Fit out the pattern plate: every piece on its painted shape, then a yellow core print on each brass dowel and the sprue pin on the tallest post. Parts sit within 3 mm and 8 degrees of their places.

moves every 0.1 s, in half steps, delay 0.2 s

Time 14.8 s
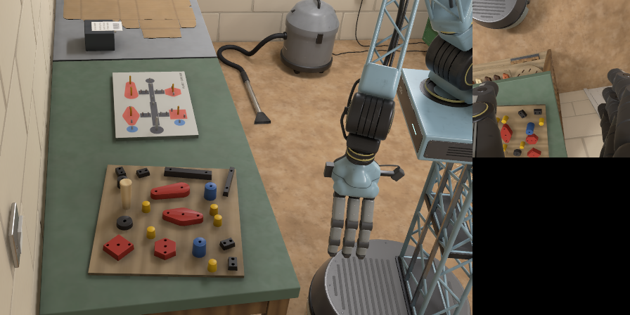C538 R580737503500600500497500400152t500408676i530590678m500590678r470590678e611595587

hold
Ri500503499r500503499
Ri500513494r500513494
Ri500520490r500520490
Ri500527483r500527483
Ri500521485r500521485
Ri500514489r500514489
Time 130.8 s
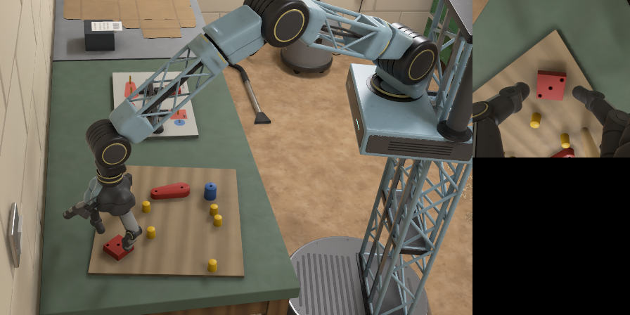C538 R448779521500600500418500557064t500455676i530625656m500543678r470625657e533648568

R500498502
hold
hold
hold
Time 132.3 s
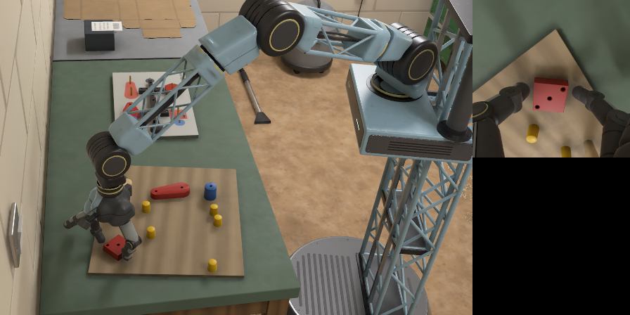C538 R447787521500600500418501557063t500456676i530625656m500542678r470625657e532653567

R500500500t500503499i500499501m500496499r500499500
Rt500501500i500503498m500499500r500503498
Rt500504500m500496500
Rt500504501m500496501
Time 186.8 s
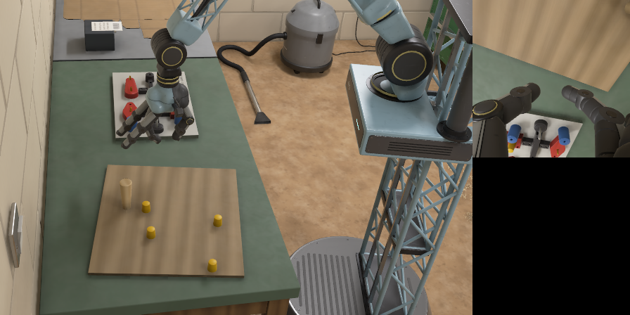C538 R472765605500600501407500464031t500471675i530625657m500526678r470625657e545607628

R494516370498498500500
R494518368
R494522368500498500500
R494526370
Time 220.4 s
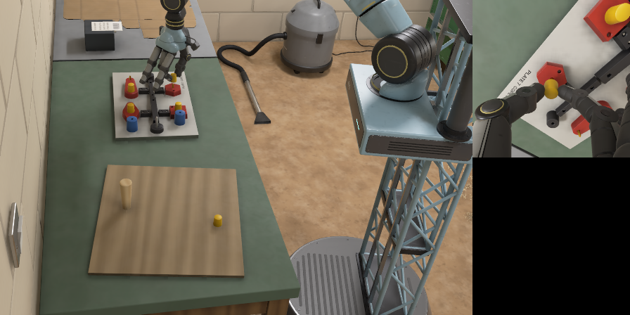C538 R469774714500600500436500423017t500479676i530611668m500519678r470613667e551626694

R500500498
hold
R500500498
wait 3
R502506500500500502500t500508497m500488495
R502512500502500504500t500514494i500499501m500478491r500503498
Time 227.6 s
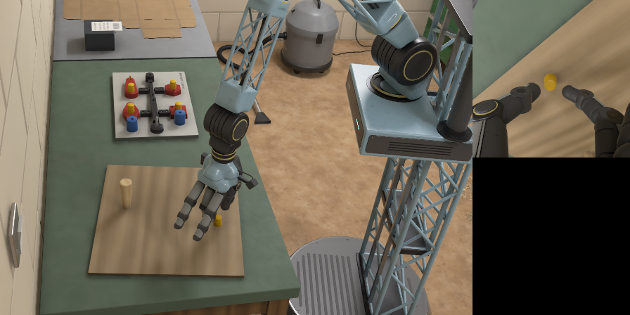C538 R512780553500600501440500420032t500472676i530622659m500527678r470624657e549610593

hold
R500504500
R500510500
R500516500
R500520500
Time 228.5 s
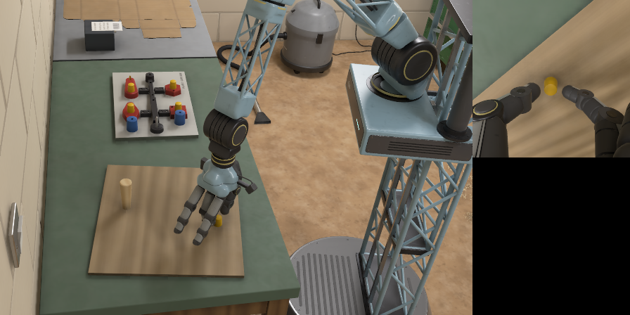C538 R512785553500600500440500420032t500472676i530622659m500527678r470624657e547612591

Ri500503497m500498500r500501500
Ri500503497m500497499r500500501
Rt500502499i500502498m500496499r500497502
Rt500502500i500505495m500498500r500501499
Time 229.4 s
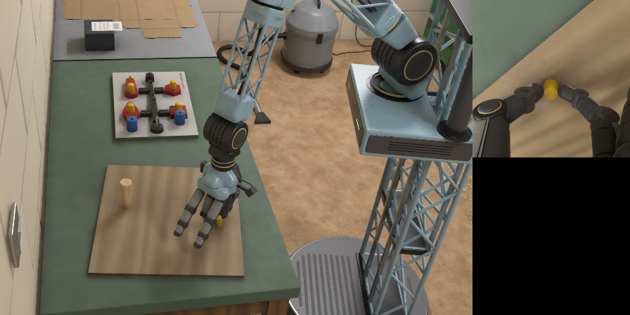C538 R512787553500600500440500420019t500477676i530619662m500520678r470625657e546614590

Ri500500499r500494505
Rt500504499i500497503m500495499r500493506
Ri500492506r500492506
Rr500492506
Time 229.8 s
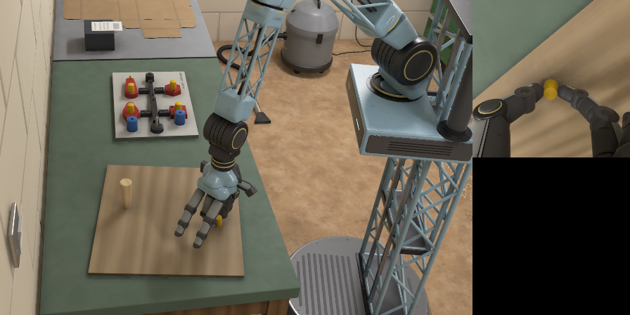C538 R512787553500600500440500420018t500477676i530620661m500519678r470621660e546614590

hold
Ri500496503r500496503
R500498502
R496488506
R493476518
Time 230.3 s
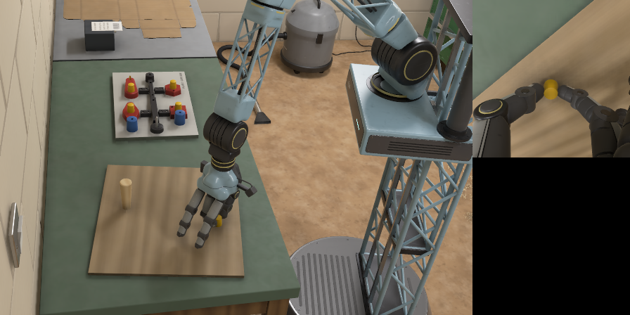C538 R512787553500600500440500420018t500478676i530613666m500519678r470612667e546614590

R480466545
R465462572
R453464596
R447468611
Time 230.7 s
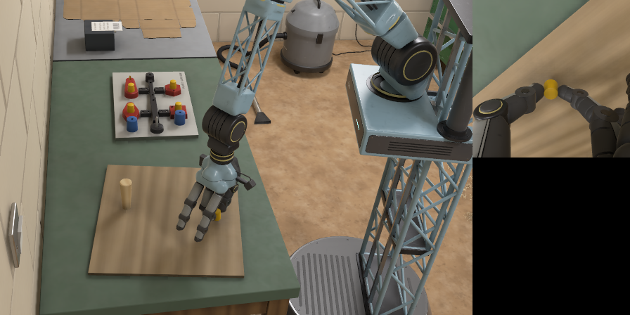C538 R510783557500600500440500420018t500478676i530611668m500519678r470611668e547611595

R446474617500502498500
R444478617
R442482619
R444484617500502500500
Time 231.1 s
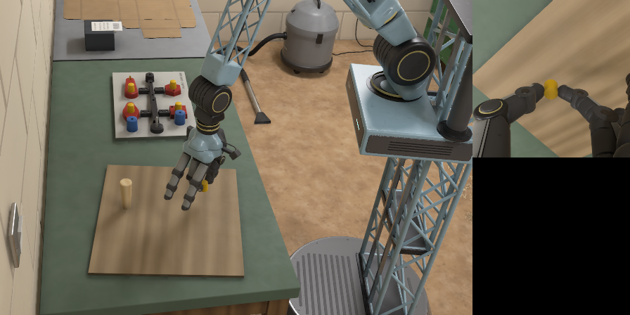C538 R500776579500600500439500420018t500478676i530611668m500519678r470611668e546607613

R446486619
R444486619
R444488619
R442488617
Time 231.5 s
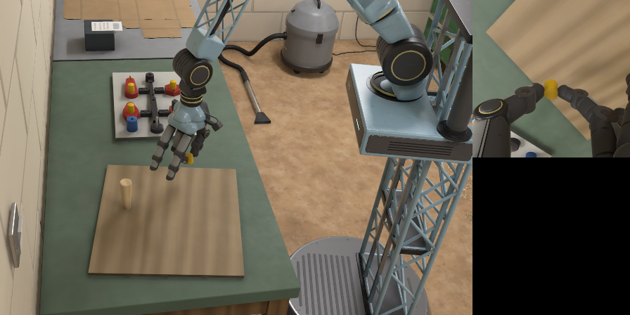C538 R488772603501600500439500421018t500478676i530611668m500519678r470611668e545607631

R444490617502502502500
R444492619
R444494619500502500500
R444494619500502500500
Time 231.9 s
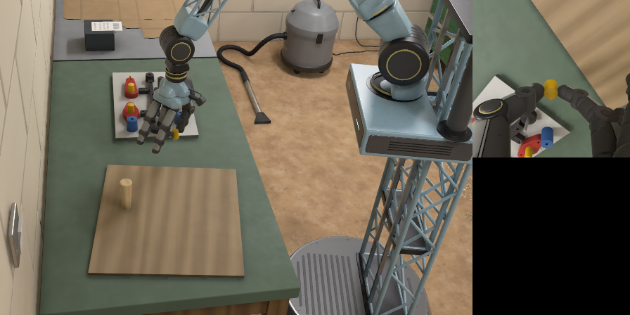C538 R476770628500600500438500421018t500478676i530611668m500519678r470611668e544609647

R444496619
R444496617e493536566
R444498617e491540567
R444498619
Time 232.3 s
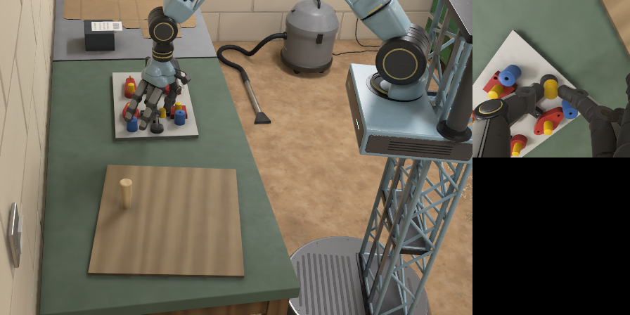C538 R464769653501600500437500422018t500478676i530611668m500519678r470611668e542615661

R444498617500502502500
R444502617
R444504619502502502500
R444506619
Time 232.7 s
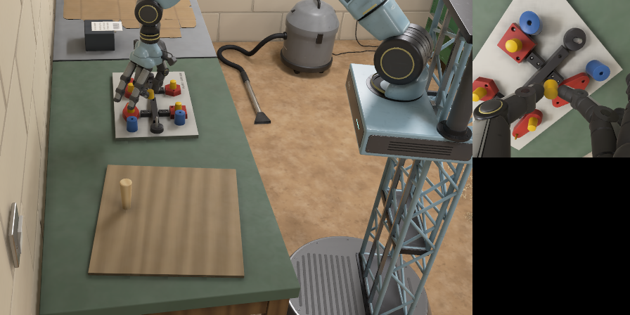C538 R452768678501600500437500422018t500478676i530611668m500519678r470611668e540624675

R444508617
R445512613
R451516601
R460518582502502502500
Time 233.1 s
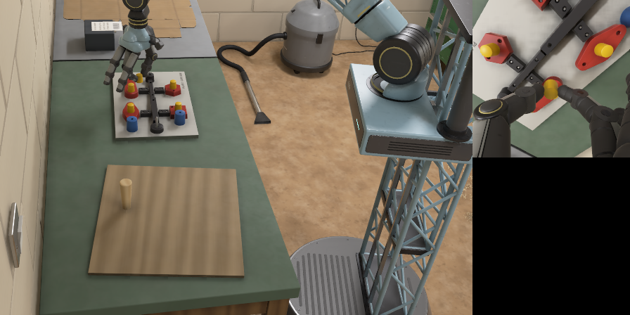C538 R441769703500600500436500423018t500478676i530611668m500519678r470611668e536638685

R475520553
R485520529
R494512510
hold
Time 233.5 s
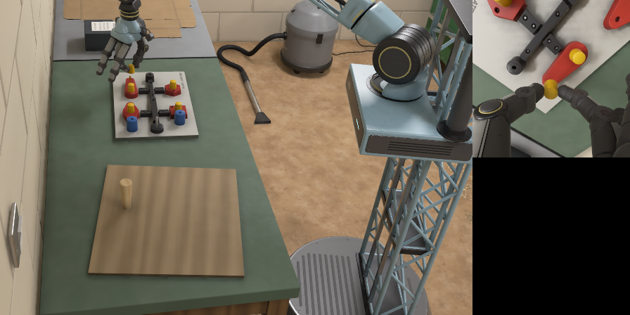C538 R432773720500600500435500424018t500478676i530611668m500519678r470611668e532653691

hold
R502506498502500502500t500504499i500501499m500492498r500501499
R500514498502500504500t500510497i500499500m500484494r500499500
R500514498t500516494i500496502m500475489r500496502
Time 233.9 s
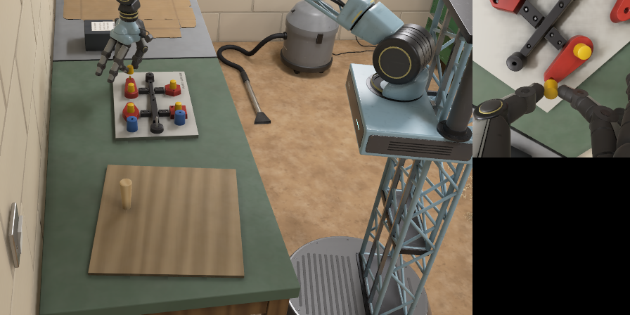C538 R432774722500600501435500424018t500478676i530611668m500519678r470611668e532655692

R500510500500500502500t500519492i500492505m500472486r500492505
R500508500t500519492i500492505m500471486r500492505
R500510500i500492505r500492505
R500510500i500493504r500493504
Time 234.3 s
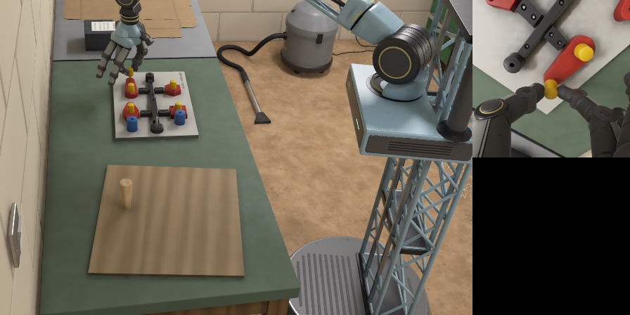C538 R431777722498600502435500424015t500479675i530607670m500517678r470607670e532655692

R500512500r500494503
R500514500
R502518500
R502518500i500498501r500498501
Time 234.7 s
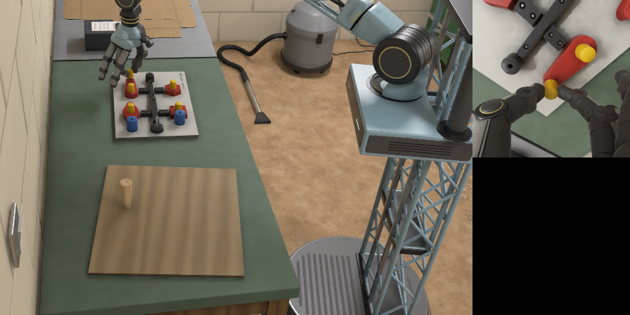C538 R431779722498600502435500424015t500480675i530598675m500517678r470598675e531656692

R502520500
R500520500
R500518500
hold
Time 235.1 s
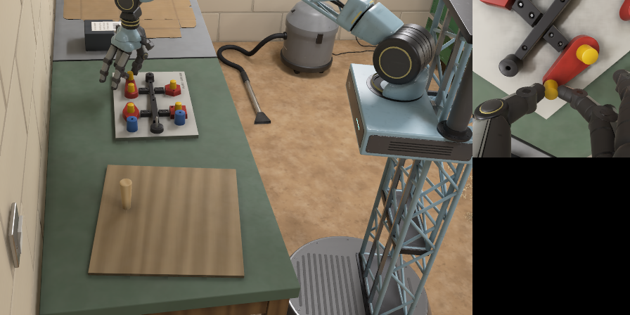C538 R431781722498600502435500424014t500480675i530597676m500518678r470595676e531657692

hold
R500508500
R502502500
R502502500
R500500500
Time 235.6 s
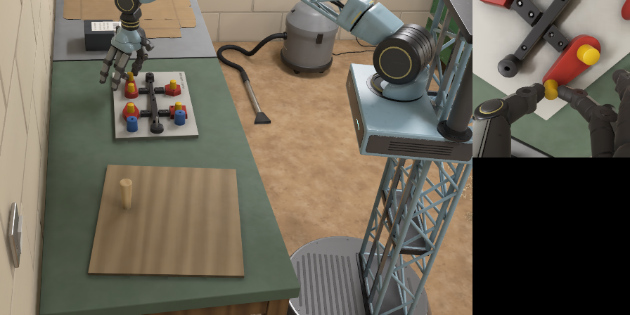C538 R431781722497600502435500424014t500480675i530596676m500517677r470595676e531658692

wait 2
Rt500509497m500485495
Rt500501500m500499500
Rt500499500m500501500
hold
Rt500499499m500500499
Rm500500499
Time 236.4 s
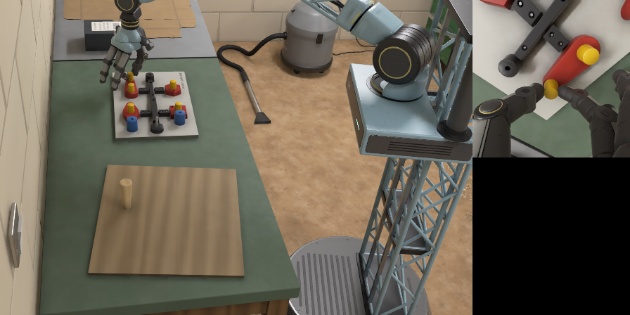C538 R431781722498600501435500424019t500478676i530596676m500520678r470595676e531657692

Rt500497500m500503500
Rt500496500m500503500
Rt500497500
Rt500499500i500514492m500502500r500514492
R502492500i500517490r500522487
R502478498i500516490r500523485
R503462480i500515489r500515489
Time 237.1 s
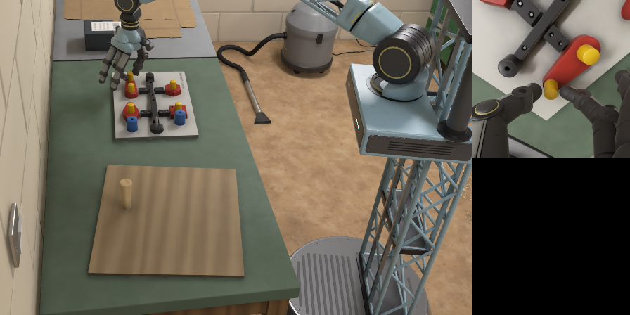C538 R431781722498600502435500424026t500474675i530603673m500523678r470602673e531657692

R506452450t500500501i500512490r500509493
R508452416t500495501i500509493m500505500r500505496
R513456389t500493500i500505496m500507500r500503497
R514464375500498498500e508436452
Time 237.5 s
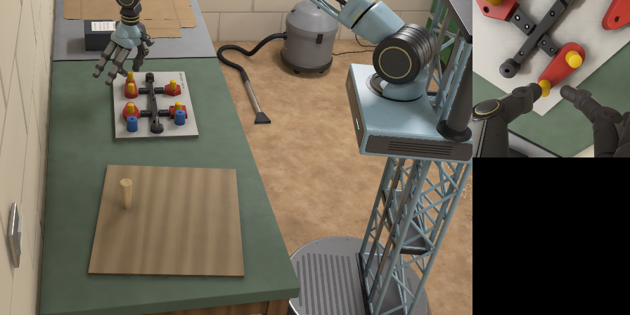C538 R432773715497600502435500424027t500474676i530621660m500524678r470623659e532651690

R516470369t500496500e508444450
R516476369498498498500i500501498e503450444
R516480367m500501500
R516480367i500504496
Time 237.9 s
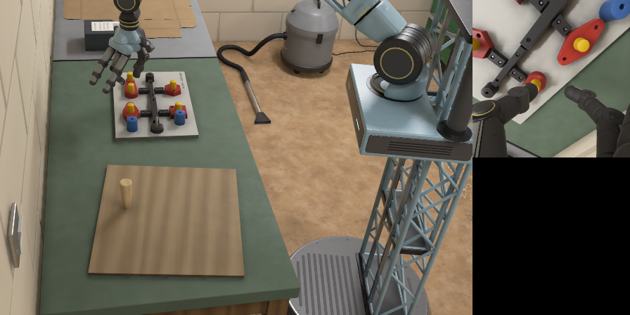C538 R435766689498600502436500423039t500468676i530623659m500530678r470624657e534637679

R516484367498498498500i500505496
R516486369
R516488369i500503497
R516490367500498498500
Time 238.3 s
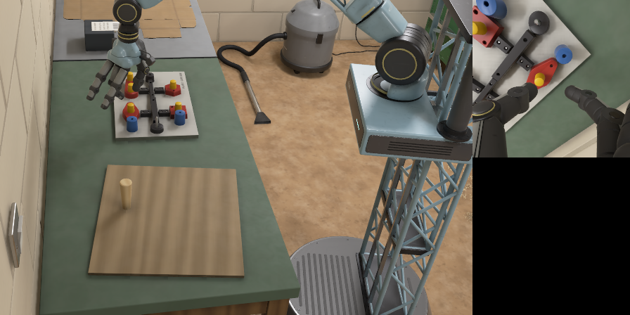C538 R438763661498600501437500422040t500467676i530623658m500531678r470624657e534627666

R516492367
R516494367
R516494367498498498500
R515494365
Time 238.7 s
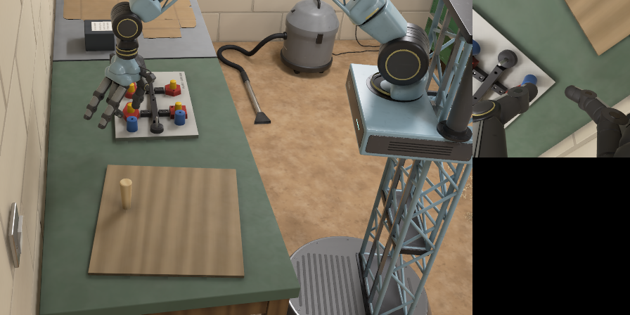C538 R442761634499600501438500422040t500467676i530625657m500531678r470624657e533622651

R515498365
R516500367e493504436
R516502367500498500500
R516506369
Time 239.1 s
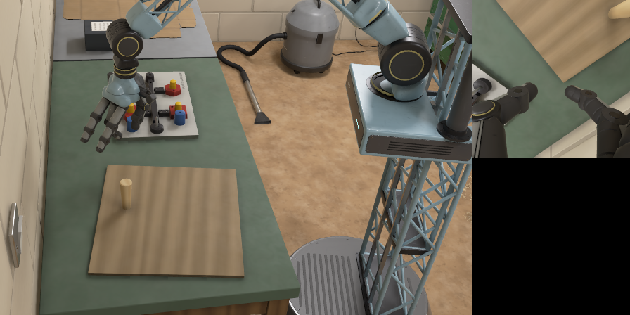C538 R445760605500600501438500421040t500467676i530625657m500531678r470624657e532621637

R516508367498498498500
R514514379
R511518399
R508522428
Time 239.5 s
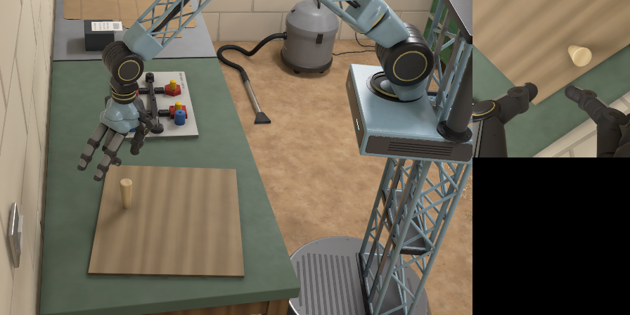C538 R448761578501600500439501421040t500467676i530625657m500531678r470624657e531623622

R506520456
R503516482
R502508496500498500500
hold
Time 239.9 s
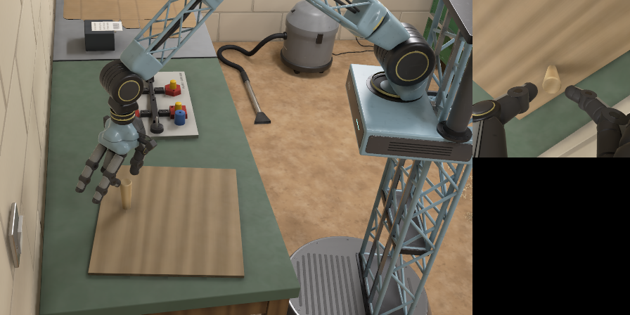C538 R450766564501600500439501421040t500467676i530625657m500531678r470624657e529628613

hold
hold
hold
R500498502
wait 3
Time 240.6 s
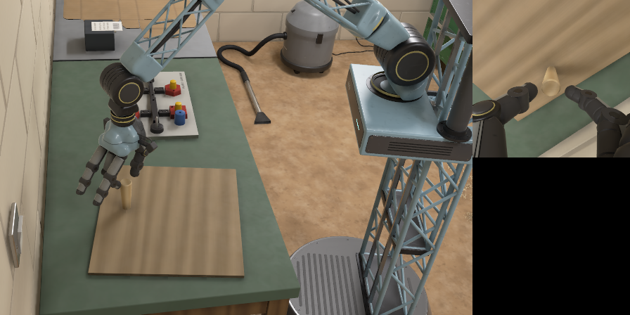C538 R450766564501600500440501420040t500467676i530625657m500531678r470624657e528628612

R498504500
R498506500
R500516500
R500524500
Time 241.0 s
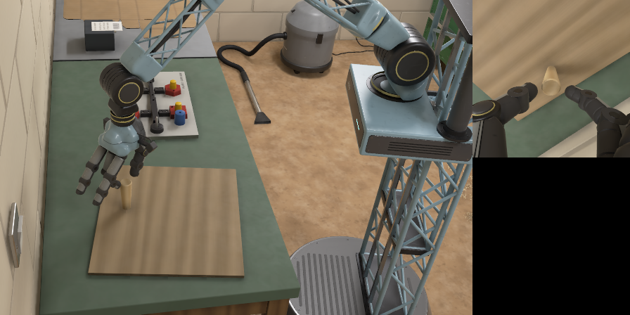C538 R449767564501600500440501420040t500467676i530625657m500531678r470624657e528628612

R500530502
R500530502t500502500m500499500
R502522500t500501500
R500512500t500504499i500496504m500494499r500497503
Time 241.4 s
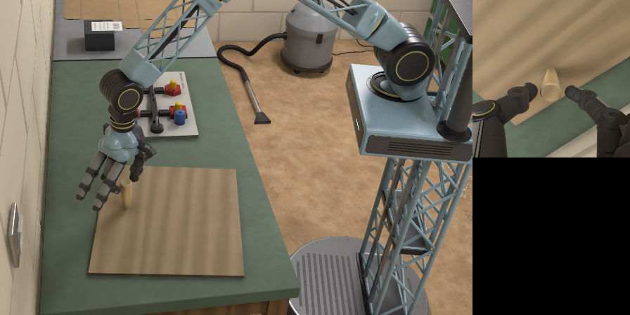C538 R449772564501600500440501420040t500467676i530625657m500531678r470624657e527631612

Rt500501500i500500501m500499500r500501500
Rm500499500
Rt500503499i500499501m500496499r500497502
Rt500501500i500501499m500499500r500499500
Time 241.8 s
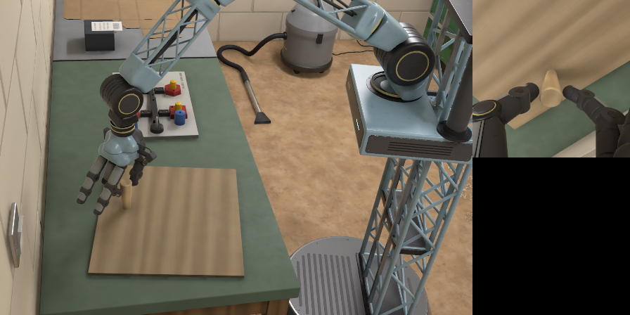C538 R449774564501600500440501420035t500469676i530624658m500528678r470625657e526633611

Rt500504501m500497501r500501499
Rt500503501m500497501
Rt500504500m500496500
Rt500505500m500495500
Rt500502499m500497499
Rt500504499i500499501m500493498r500495505
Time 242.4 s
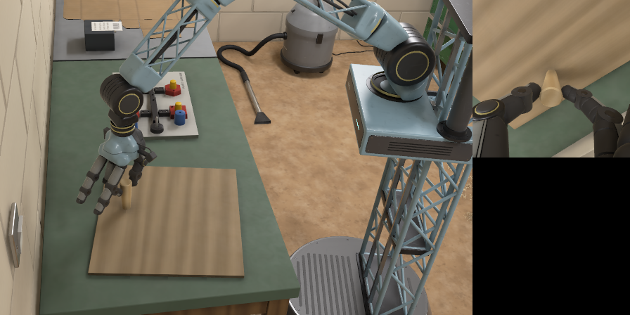C538 R449774564501600500440501420028t500473676i530623658m500524678r470625657e526633611

R502500500i500495504r500493506
Rt500504499i500494505m500493498r500493506
Ri500494505r500493506
Ri500494505r500492506
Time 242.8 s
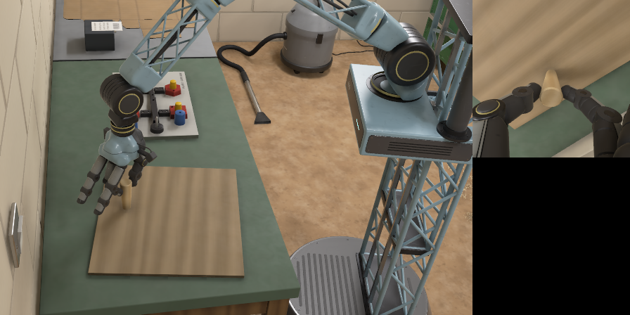C538 R449774564501600500440501420026t500474676i530621660m500523678r470621660e526632611

Ri500496503r500495504
R500498502
R500490510
R503478522r500501499
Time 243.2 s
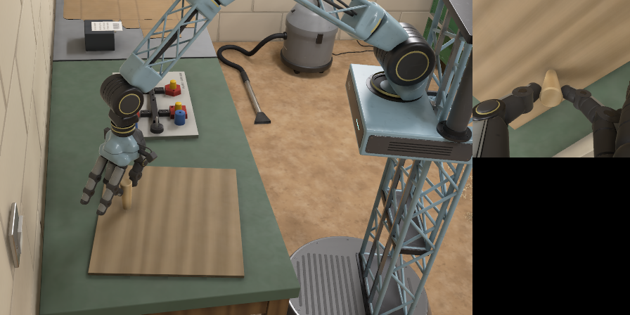C538 R449774564501600500440501420026t500474676i530614666m500523678r470613667e526632611

R507468552500502500500
R510464582
R513466607500502500500r500498501
R516468621500502500500
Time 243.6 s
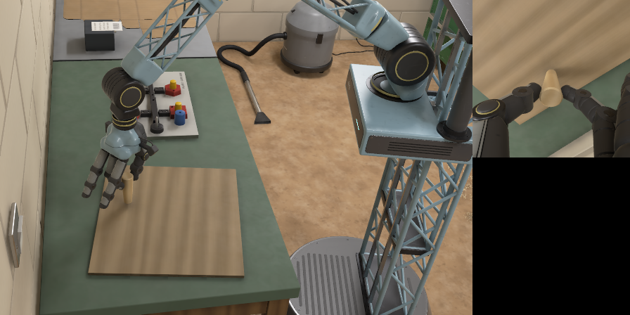C538 R450770569500600500440501420026t500474676i530610669m500523678r470613667e528629615

R516470625r500496503
R516472627500502498500r500496503e526466581
R516476627500504498500
R514478629r500499500
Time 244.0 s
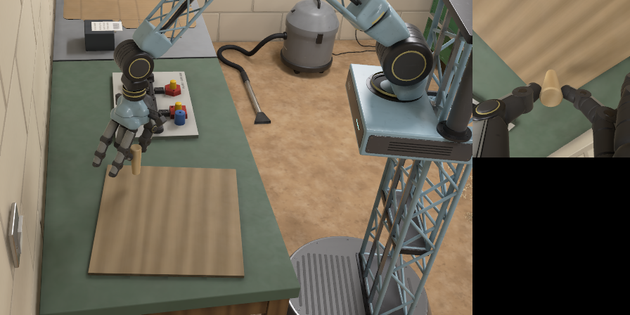C538 R453764593500600500439500421026t500474676i530610669m500523678r470611668e534619629

R516480627500502500500
R516482629
R516486629500502500500r500497501
R516488625
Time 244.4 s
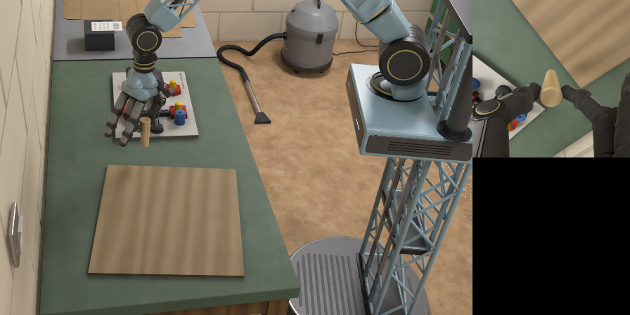C538 R457759620500600500437500422026t500474676i530610669m500523678r470608670e540613644

R513492611502504498500
R511496594
R507504564
R504506538
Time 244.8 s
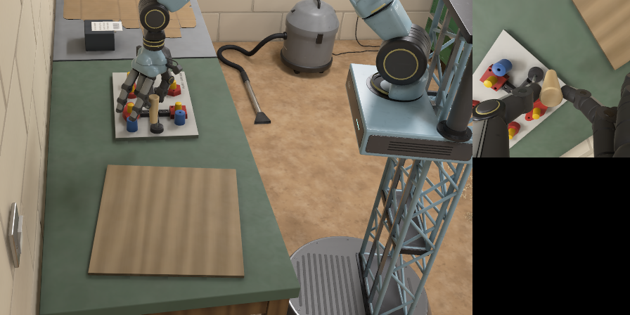C538 R460756646500600500436500423026t500474676i530610669m500523678r470605671e545610657

R503504516
R500502504
hold
R500500500
